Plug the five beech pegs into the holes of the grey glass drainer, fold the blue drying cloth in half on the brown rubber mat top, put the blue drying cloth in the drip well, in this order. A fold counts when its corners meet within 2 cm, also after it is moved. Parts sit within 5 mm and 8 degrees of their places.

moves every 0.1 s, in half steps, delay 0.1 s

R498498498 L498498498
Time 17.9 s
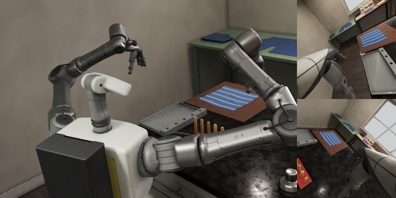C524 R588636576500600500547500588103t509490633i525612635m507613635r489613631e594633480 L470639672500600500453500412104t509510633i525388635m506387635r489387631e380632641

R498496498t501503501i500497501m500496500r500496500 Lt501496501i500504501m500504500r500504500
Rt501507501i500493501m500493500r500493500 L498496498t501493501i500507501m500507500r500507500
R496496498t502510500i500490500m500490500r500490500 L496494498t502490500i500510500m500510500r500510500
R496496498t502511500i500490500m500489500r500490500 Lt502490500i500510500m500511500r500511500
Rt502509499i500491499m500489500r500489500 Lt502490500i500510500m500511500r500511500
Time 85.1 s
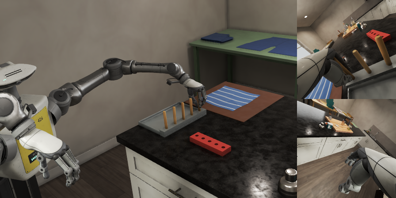C524 R426636447500600500594500466071t511507634i525595636m506595635r489596631e333633427 L547702677519597485423525559006t516466634i526443636m506445634r489449631e433648705

L498506500t501490497
Lt501490497
Lt500494499i499506498
L498510500t500499500i500501500
L498514500t500501500i500499500m500499500r500499500e508502496
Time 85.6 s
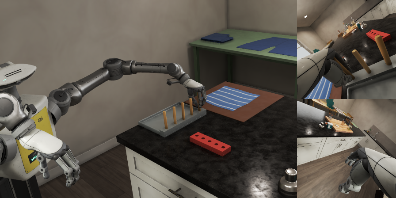C524 R426636447500600500594500466071t511507634i525595636m506595635r489596631e333633427 L547702677519597485423525559006t516466634i526443636m506445634r489449631e433648705

L498516498
L498516498t500501500i499499500m500498500r500498500
L498520500t500501500i500499500m500498500r500498500
L498522500t499504500i500496500m500495500r500495500
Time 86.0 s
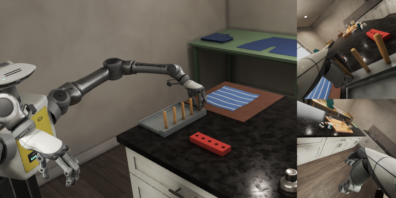C524 R426636446500600500594500466071t511507634i525595636m506595635r489596631e332633427 L547703677520597485423525559010t515468634i525441636m506444634r489447631e433648705

L498522500t499508500i500489500m500488501r500488500
L498524502t498510500i500485500m500484501r500483501
L498526502t498510500i500485499m500484501r500482500
L496526500t498511499i500487499m500486500
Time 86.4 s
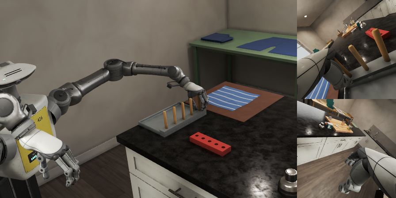C524 R426636446500600500594500466071t511507634i525595636m506595635r489596631e332633427 L547707677520597485423525559031t514477634i525429636m506430635r489433631e434649705

L496530500t498510499i500491499m500490500r500488500
L498534502t499505500r500491500
Lt500500501
Lt500497500
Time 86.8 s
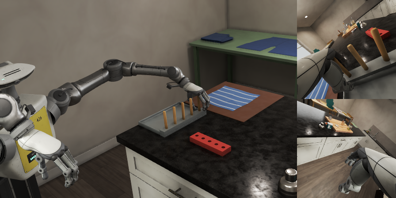C524 R426636446500600500594500466071t511507634i525595636m506595635r489596631e333633427 L547707677520597485423525559053t512487634i525418635m507418635r489419631e434650704

Lt501496500r500499500
Lt501497500
L498524502t500497500
L498502502
L500474502
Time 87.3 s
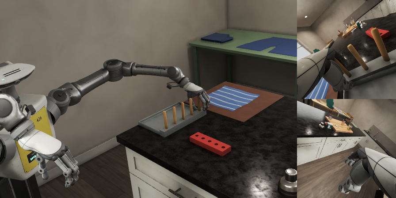C524 R426636446500600500594500466071t511507634i525595636m506595635r489596631e333633427 L547707677520597485423525559048t513482634i525418635m507418635r489417631e434650704

L500438500
L496410500
L492402500e498466496
L494406498e504466492
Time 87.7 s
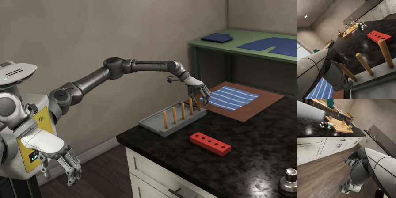C524 R427636447500600500594500466071t511507634i525595636m506595635r489596631e332633427 L547696677519597485423524559047t513481634i525418635m507418635r489417631e432646705

L498410500
L500422500
L500438498
L498456498
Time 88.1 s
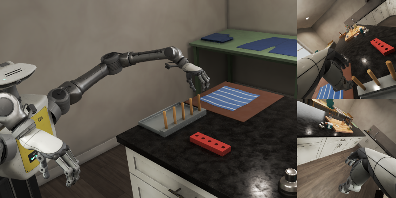C524 R427636447500600500594500466071t511507634i525595636m506595635r489596631e332633427 L547677677519597485423524559047t513481634i525418635m507418635r489417631e432640704

hold
L496494500
hold
hold
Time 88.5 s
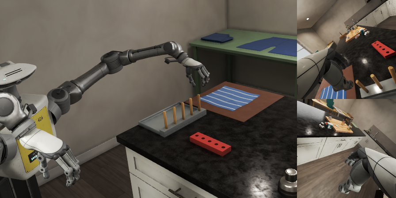C524 R427636447500600500594500466071t511507634i525595636m506595635r489596631e332633427 L547672677519597485423524559047t513481634i525418635m507418635r489417631e433638703

hold
hold
B498503497
B494509492
B489516485
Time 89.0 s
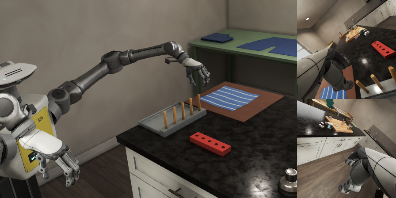C524 R426636447500600500594500465071t511507634i525595636m506595635r489596631e332633428 L547672677519597485424524560047t513481634i525418635m507418635r489417631e433638703

B485522479
B480529474
B476535468
B473540463
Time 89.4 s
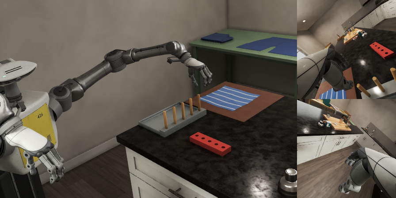C524 R413636453500600500591500459071t511507634i525595636m506595635r489596631e320633439 L550672674518597484428524565047t513481634i525418635m507418635r489417631e437638708

B471545458
B468550454
B466553451
B464556449
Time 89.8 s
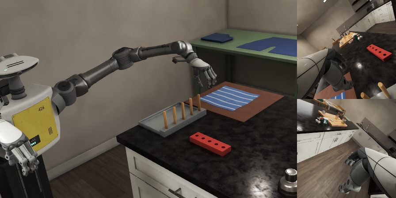C524 R390636467500600500585500447071t511507634i525595636m506595635r489596631e297633464 L555672669516597481437524574047t513481634i525418635m507418635r489417631e447638717

B463558447
B462560446
B462560446
B462559446
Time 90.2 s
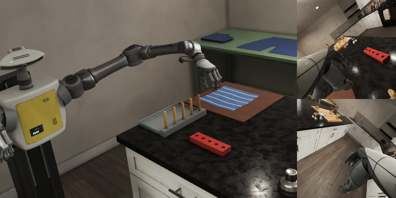C524 R365636490500600500575500434071t511507634i525595636m506595635r489596631e273633500 L561672662512597479450524583047t513481634i525418635m507418635r489417631e462638726

B464557447
B465555449
B466553452
B468549455
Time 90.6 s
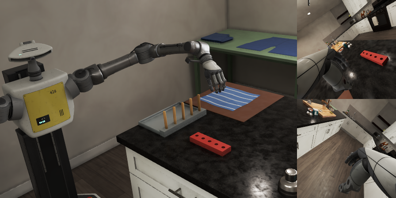C524 R345636514500600500564500423071t511507634i525595636m506595635r489596631e255633540 L565672653509597477464524590047t513481634i525418635m507418635r489417631e477638732

B472544459
B475538464
B478533470
B482527475
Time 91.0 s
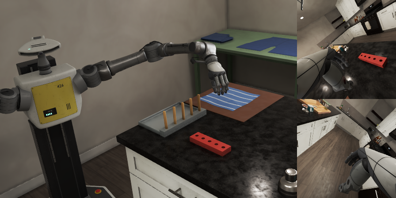C524 R332635535500600500554500416071t511507634i525595636m506595635r489596631e246633573 L567672647506597476475524594047t513481634i525418635m507418635r489417631e490638735

B486521481
B490514487
B495507493
B498503499
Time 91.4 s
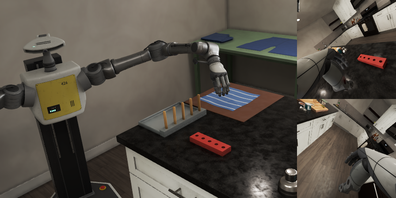C524 R328635544500600500550500413071t511507634i525595636m506595635r489596631e243633589 L568672644505597476479524595047t513481634i525418635m507418635r489417631e497638737

B499507502
B497514503
B495522504
B493529507
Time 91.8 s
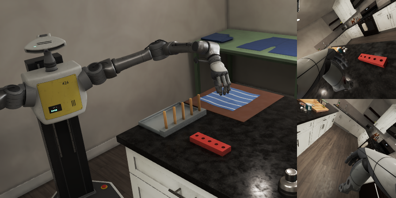C524 R331636546500600501550500414071t511507634i525595636m506595635r489596631e245633592 L570671647505597477479524595047t513481634i525418635m507418635r489417631e499638740

B492536508
B491542509
B489548510
B488553512
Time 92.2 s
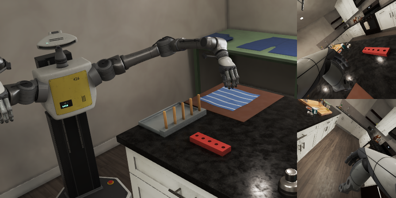C524 R348636558500600500553500415071t511507634i525595636m506595635r489596631e259633600 L585672665506597476477524594047t513481634i525418635m507418635r489417631e510638754

B487558512
B486562513
B485565514
B484567515
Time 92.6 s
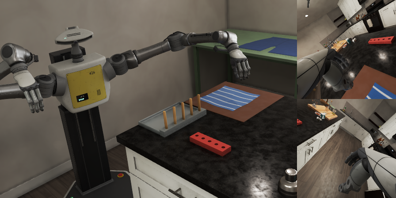C524 R373636577500600500556500417071t511507634i525595636m506595635r489596631e282633615 L606672693507597477473524593047t513481634i525418635m507418635r489417631e527638778

B483568515
B484569515
B484570515
B484570515
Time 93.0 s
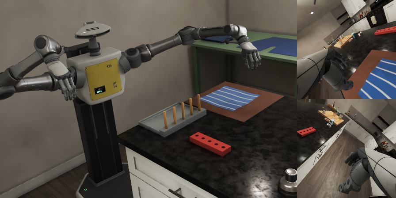C524 R401635600500600500560500420071t511507634i525595636m506595635r489596631e308633633 L629672726508597477469524592047t513481634i525418635m507418635r489417631e545638807

B484568515
B485565514
B485562514
B486559513
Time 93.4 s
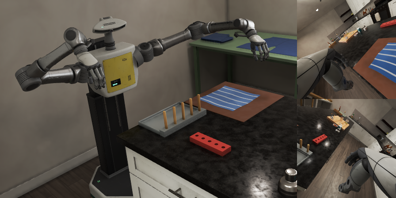C524 R428635624500600500563500422071t511507634i525595636m506595635r489596631e334633653 L650672760508597477465525590047t513481634i525418635m507418635r489417631e563638837

B488554512
B489549510
B490544509
B491538508
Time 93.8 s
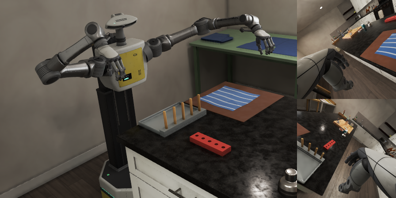C524 R448635643500600500566500425071t511507634i525595636m506595635r489596631e354633669 L665672787509597477462524589047t513481634i525418635m507418635r489417631e576638862

B493531507
B495524506
B496517504
B498509502
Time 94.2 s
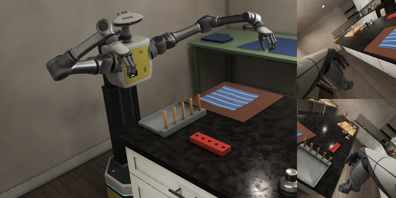C524 R459635654500600500567500426071t511507634i525595636m506595635r489596631e365633680 L673672802510597477460525588047t513481634i525418635m507418635r489417631e583638877

hold
hold
hold
L498498502
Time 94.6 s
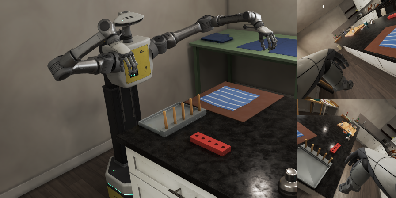C524 R460636654500600500567500426071t511507634i525595636m506595635r489596631e367633681 L673672803510597478460524588047t513481634i525418635m507418635r489417631e585638879

hold
hold
hold
hold
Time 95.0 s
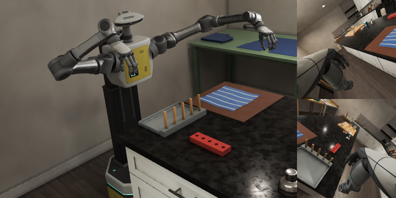C524 R460636655500600500567500426071t511507634i525595636m506595635r489596631e368633681 L674672803510597478460524588047t513481634i525418635m507418635r489417631e585638879

L496498498
L492502490502500502500
L484512474506498506500
L473520450510494510500
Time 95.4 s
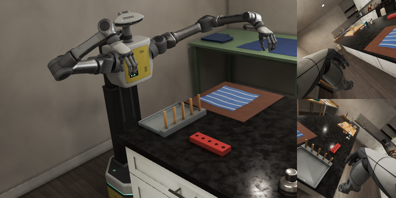C524 R460636655500600500567500426071t511507634i525595636m506595635r489596631e368633681 L673673801509597479459523588047t513481634i525418635m507418635r489417631e585638878

L461528429512492514500e511498468
L446532411516490514500e513494460
L434534397518488512500e515490452
L422534389516486510500e515488448
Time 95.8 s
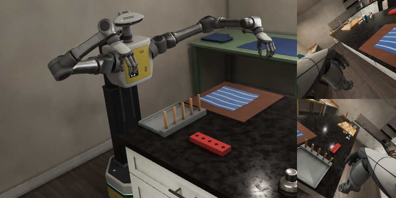C524 R460636655500600500567500426071t511507634i525595636m506595635r489596631e368633681 L663680785500599490452509587047t513481634i525418635m507418635r489417631e587638873

L410532386514486508500e513488446
L402530386512486502500e513488442
L398526392510486498500e509482442
L394522404506488498500e505476444
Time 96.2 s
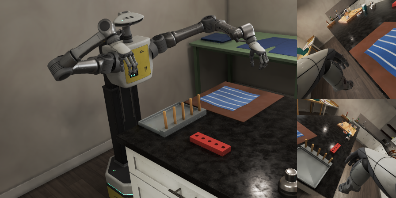C524 R460636654500600500567500426071t511507634i525595636m506595635r489596631e367633681 L644687761497600501443498582047t513481634i525418635m507418635r489417631e589635862

L397518418500490498500e503478448
L407516434498492496500e499476456
L419514449496494498500e499480462
L437510465496496500500e499486470
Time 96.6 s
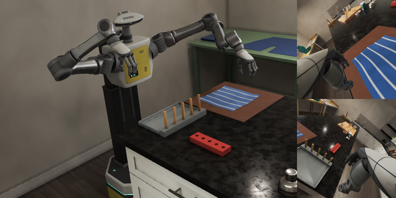C524 R460636654500600500567500426071t511507634i525595636m506595635r489596631e367633681 L622692744500600502437499578047t513481634i525418635m507418635r489417631e590629852

L460506481498498500500e500492480
L480502492e500496488
hold
L498498502
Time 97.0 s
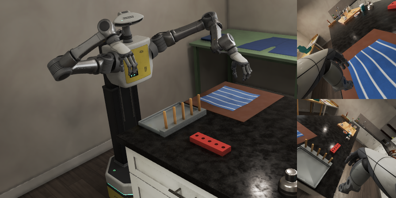C524 R460636654500600500567500426071t511507634i525595636m506595635r489596631e367632681 L615693740500600501436500577047t513481634i525418635m507418635r489417631e589627848

hold
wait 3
L502500504
L502500506
hold
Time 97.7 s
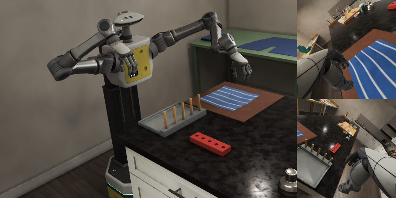C524 R460636654500600500567500426071t511507634i525595636m506595635r489596631e367632681 L615693740500600501436499577047t513481634i525418635m507418635r489417631e589627848

hold
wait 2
R504496504498498498500
R512494506494492498500
R520492510488486496500
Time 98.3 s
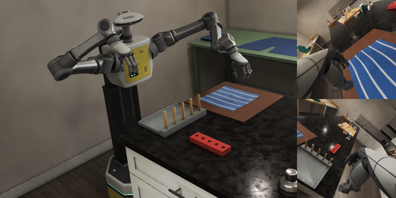C524 R461635654501600499568499427071t511507634i525595636m506595635r489596631e367632681 L615693740500600500436500577047t513481634i525418635m507418635r489417631e589627848

R528490512484482494500e506498498
R538486515480476492500e504494500
R546482521476470492500e510496496
R550480523470466491500e510498496
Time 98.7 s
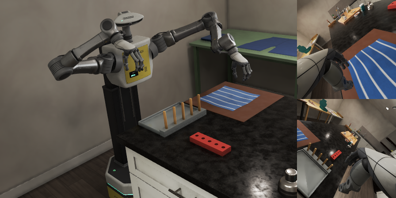C524 R468633656506599486579487440071t511507634i525595636m506595635r489596631e368632681 L615693740500600501436500577047t513481634i525418635m507418635r489417631e589627848

R556478525462460491500e508500496
R556476523454454493500e508496498
R552474513446452497500e506496498
R544474499440454501500e502496500
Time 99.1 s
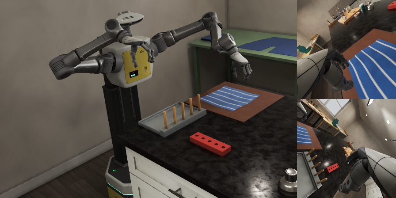C524 R481628659518590460592470474071t511507634i525595636m506595635r489596631e370631680 L615693740500600500436500577047t513481634i525418635m507418635r489417631e589627848

R534476485436458503500e498504500
R526476474432462507500e496506500
R521476468426464511500e496506500
R519474466420466513500e494502502
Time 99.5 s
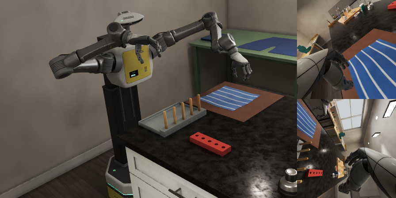C524 R489622654531564429595474518071t511507634i525595636m506595635r489596631e370630681 L615693740500600500436499577047t513481634i525418635m507418635r489417631e589627848

R517474468414468515500e494504502
R518470474410470518500e496502502
R520472482406470520500e496506500
R520472492400470522500e496506500
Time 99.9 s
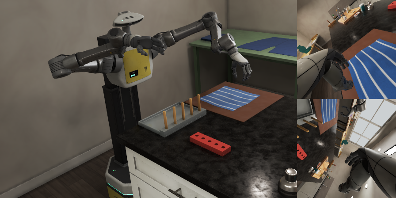C524 R494614646545515412588509547071t511507634i525595636m506595635r489596631e368631682 L615693740500600500436500577047t513481634i525418635m507418635r489417631e589627848

R518476502396470522500e494504502
R516474512392472522500e494502502
R510466518384476522500
R498450516376482520500
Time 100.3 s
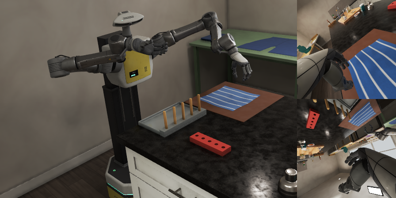C524 R499606648565461435572560536071t511507634i525595636m506595635r489596631e366631683 L615693740500600500436500577047t513481634i525418635m507418635r489417631e589627848

R480426510366492518500
R464402507356506516500
R448390505350516519500
R438396505346526523500
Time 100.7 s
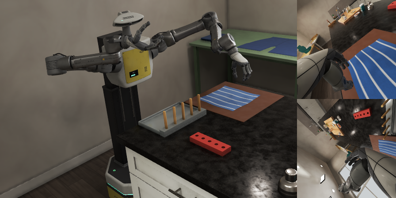C524 R495588652576435495559572463071t511507634i525595636m506595635r489596631e362629686 L615693740500600500436499577047t513481634i525418635m507418635r489417631e589627848

R436410509344530527500
R448434519349526535500
R473470536363512544500
R499512554387496552500
